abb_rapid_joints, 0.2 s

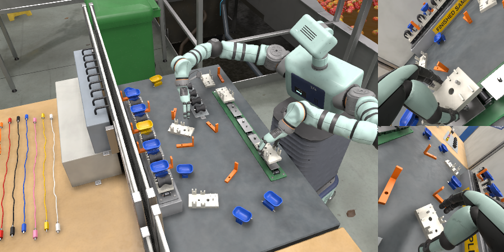R joints 94 72 -60 75 -91 81 124, 648 -265 936, -1 0 -100, 55 83 0, 70, tips 13 -2 105, 18 81 105, 4 80 105. L joints 113 73 -79 123 95 -81 92, 535 125 933, 0 -1 -100, -97 24 0, 50, tips 12 -9 105, 17 -71 105, 3 -71 105. Torso joints 121. Base. Camera 1312 670 1904, -43 -59 -68, -80 60 -2
T_ROB_R: MoveAbsJ [93.8,71.9,-60.1,75.2,-90.6,81.1,123.8], vmax, fine, tool0;
T_ROB_R: g_MoveTo 69.7;
T_ROB_R: Set_thumb [12.9,-1.9,104.6];
T_ROB_R: Set_index [17.9,80.5,105.2];
T_ROB_R: Set_middle [3.5,80.4,105.0];
T_ROB_L: MoveAbsJ [113.0,72.6,-79.2,122.9,95.3,-81.3,91.6], vmax, fine, tool0;
T_ROB_L: g_MoveTo 49.5;
T_ROB_L: Set_thumb [12.1,-8.8,104.8];
T_ROB_L: Set_index [16.8,-70.6,105.3];
T_ROB_L: Set_middle [3.1,-71.2,105.3];
Set_torso [121.5];
Set_base [0.0,0.0,0.0];

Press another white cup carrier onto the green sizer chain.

T_ROB_R: MoveAbsJ [95.5,67.9,-62.1,71.7,-98.3,74.7,141.8], vmax, fine, tool0;
T_ROB_R: g_MoveTo 69.6;
T_ROB_R: Set_thumb [13.0,-1.6,104.6];
T_ROB_R: Set_middle [3.5,79.7,105.0];
T_ROB_L: MoveAbsJ [108.8,75.7,-78.6,125.1,92.6,-77.0,85.8], vmax, fine, tool0;
T_ROB_L: g_MoveTo 34.7;
T_ROB_L: Set_thumb [14.4,-45.7,94.8];
T_ROB_L: Set_index [16.6,-44.7,100.3];
T_ROB_L: Set_middle [3.6,-57.2,102.4];
Set_base [0.0,0.1,0.0];
